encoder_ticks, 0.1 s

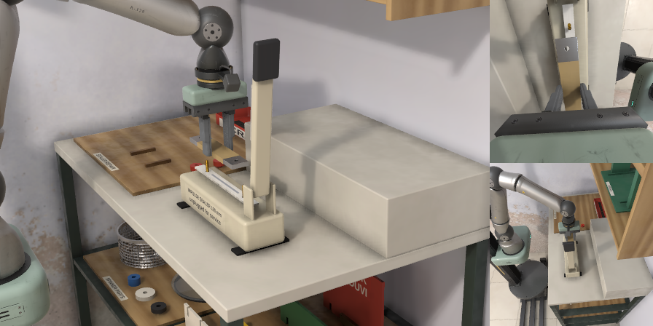R joints -9 12 -30 104 7 67 66, 469 -131 134, 0 0 -100, -100 -1 0, 33. Torso joints 391. Base. Camera -122 -1436 645, 41 84 -36, 89 -46 -4
1941,2180,1703,3227,2122,2808,2803,33,391,0,0,2048

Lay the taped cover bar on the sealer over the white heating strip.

1946,2194,1661,3231,2137,2792,2744,23,392,0,0,2048
